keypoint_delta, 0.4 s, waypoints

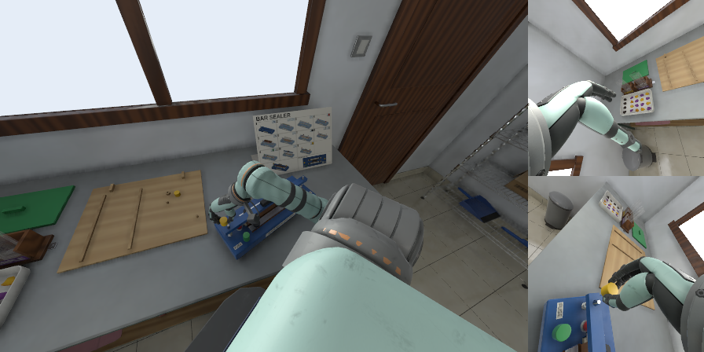R -100 486 279, 0 100 -1, -100 0 5, 17, tips 13 25 104, 20 55 105, 6 55 105. L -491 107 -113, 0 100 0, 79 0 -62, 81, tips 13 10 103, 18 -89 104, 3 -90 105. Base. Head -52 44. Camera 1449, 3 72 70, 100 -5 0

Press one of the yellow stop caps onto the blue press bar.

R503500501485500501515500499t501506498i499496499m500498499 L505498501498501501498500501
